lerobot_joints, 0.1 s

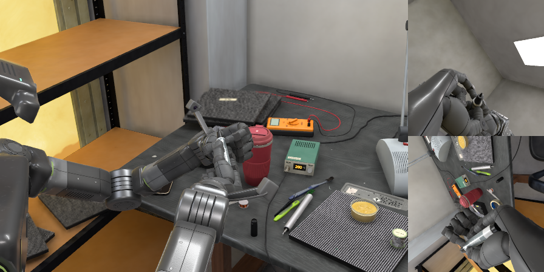R joints 125 54 -98 117 -63 18 -32, 513 -14 1103, 17 92 35, 42 26 -87, 9, tips 15 30 124, 24 54 126, 6 53 125, -10 41 57, -21 41 52. L joints 63 20 -29 94 136 -41 13, 512 -9 1114, -52 -82 24, -81 38 -45, 7, tips 18 -31 107, 20 -61 108, 6 -45 63, -10 -43 56, -22 -41 51. Torso joints 152. Camera 304 -763 1546, 20 86 -46, 97 -25 -4
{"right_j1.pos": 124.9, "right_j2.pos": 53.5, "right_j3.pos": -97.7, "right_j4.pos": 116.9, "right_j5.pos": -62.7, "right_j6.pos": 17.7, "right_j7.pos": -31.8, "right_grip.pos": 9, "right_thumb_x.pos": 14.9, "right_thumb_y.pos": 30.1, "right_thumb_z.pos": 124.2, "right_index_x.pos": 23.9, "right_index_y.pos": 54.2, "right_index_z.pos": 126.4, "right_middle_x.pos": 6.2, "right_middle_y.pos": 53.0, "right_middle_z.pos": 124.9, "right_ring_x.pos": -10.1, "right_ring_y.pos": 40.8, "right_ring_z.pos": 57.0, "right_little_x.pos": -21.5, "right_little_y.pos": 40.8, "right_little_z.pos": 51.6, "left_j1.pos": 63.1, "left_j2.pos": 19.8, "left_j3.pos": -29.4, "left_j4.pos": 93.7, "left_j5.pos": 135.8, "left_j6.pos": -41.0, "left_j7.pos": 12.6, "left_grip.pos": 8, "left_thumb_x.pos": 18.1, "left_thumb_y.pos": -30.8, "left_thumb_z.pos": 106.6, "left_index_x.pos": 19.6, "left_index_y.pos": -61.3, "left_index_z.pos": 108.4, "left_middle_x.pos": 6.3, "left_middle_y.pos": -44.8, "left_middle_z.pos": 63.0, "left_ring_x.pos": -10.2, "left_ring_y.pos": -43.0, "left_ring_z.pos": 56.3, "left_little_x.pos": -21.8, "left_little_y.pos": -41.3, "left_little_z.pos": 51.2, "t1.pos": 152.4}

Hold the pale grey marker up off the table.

{"right_j1.pos": 124.9, "right_j2.pos": 53.5, "right_j3.pos": -97.7, "right_j4.pos": 116.9, "right_j5.pos": -62.7, "right_j6.pos": 17.7, "right_j7.pos": -31.7, "right_grip.pos": 0, "right_thumb_x.pos": 16.7, "right_thumb_y.pos": 42.1, "right_thumb_z.pos": 121.0, "right_index_x.pos": 21.7, "right_index_y.pos": 45.1, "right_index_z.pos": 123.1, "right_middle_x.pos": 5.6, "right_middle_y.pos": 49.6, "right_middle_z.pos": 122.8, "right_ring_x.pos": -10.0, "right_ring_y.pos": 42.6, "right_ring_z.pos": 56.1, "right_little_x.pos": -21.2, "right_little_y.pos": 41.2, "right_little_z.pos": 51.1, "left_j1.pos": 63.1, "left_j2.pos": 19.8, "left_j3.pos": -29.4, "left_j4.pos": 93.7, "left_j5.pos": 135.8, "left_j6.pos": -41.0, "left_j7.pos": 12.6, "left_grip.pos": 14, "left_thumb_x.pos": 17.6, "left_thumb_y.pos": -24.8, "left_thumb_z.pos": 107.7, "left_index_x.pos": 19.1, "left_index_y.pos": -67.3, "left_index_z.pos": 108.3, "left_middle_x.pos": 6.3, "left_middle_y.pos": -44.3, "left_middle_z.pos": 64.9, "left_ring_x.pos": -10.3, "left_ring_y.pos": -42.2, "left_ring_z.pos": 57.7, "left_little_x.pos": -21.3, "left_little_y.pos": -40.8, "left_little_z.pos": 51.4, "t1.pos": 152.4}
